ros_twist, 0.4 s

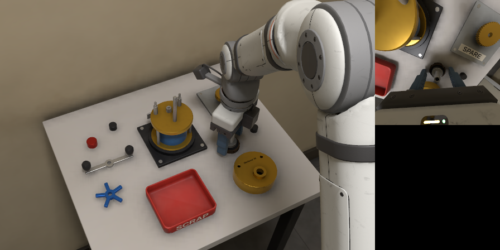R 560 -135 24, 0 0 -100, 51 -86 0, 55. Camera 92 220 763, 56 -30 -77, -44 -90 3

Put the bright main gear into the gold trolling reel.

twist: {linear: {x: 0.031, y: -0.013, z: 0.115}, angular: {x: 0.00, y: 0.00, z: -0.23}}
gripper: {position: 0.055}
